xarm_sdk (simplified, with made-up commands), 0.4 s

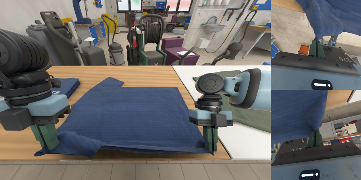R 315 -252 92, -72 1 -70, -1 -100 0, 4. L 297 213 186, -40 -1 -91, 0 -100 1, 4. Base. Head 0 42. Camera 218 0 434, 74 0 -67, 0 -100 0
right.set_servo_cartesian([315.5, -252.1, 92.2, -179.7, 45.9, -0.4])
right.set_gripper_position(30)
left.set_servo_cartesian([297.0, 213.2, 185.6, 179.5, 23.8, -0.3])
left.set_gripper_position(29)
base.move(0.0, 0.0, 0.0)
head.move(-0.1, 42.0)

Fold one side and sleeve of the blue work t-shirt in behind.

right.set_servo_cartesian([314.1, -252.1, 91.1, -179.7, 45.9, -0.3])
right.set_gripper_position(18)
left.set_servo_cartesian([294.0, 213.2, 184.6, 179.5, 23.8, -0.4])
left.set_gripper_position(26)
